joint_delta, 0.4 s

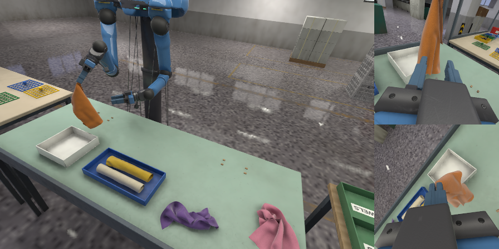R joints -36 21 119 -32 -102 60, 558 -9 389, 70 -13 -70, -51 -77 -38, 3. L joints 10 -23 113 84 -55 -86, 442 95 248, 70 -71 -9, -71 -71 0, 39. Torso joints 790. Base. Camera 1186 912 824, -75 -31 -58, -43 90 8

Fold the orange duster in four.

R482518547465479474503 L548588377573363442500 B500500500
